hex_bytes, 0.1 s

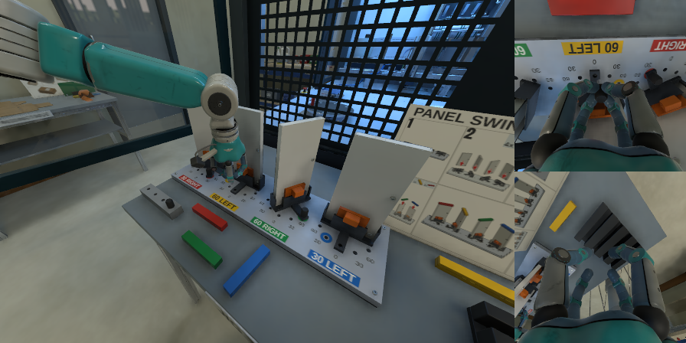R 411 159 17, 0 100 0, -60 0 -80, 36, tips 0 -24 123, 25 0 123, 0 25 123, -25 0 123. L -74 293 379, -2 99 14, -99 0 -15, 10, tips 0 12 122, 11 0 122, 0 -12 122, -13 0 122. Base. Head 25 37. Camera 375, 0 60 80, 100 0 0

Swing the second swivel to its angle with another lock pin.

800800800800800800B598008008008008008008008008008008008008007F481C7EC8007F3FFF800800800800800800800800800800800800800800800800800
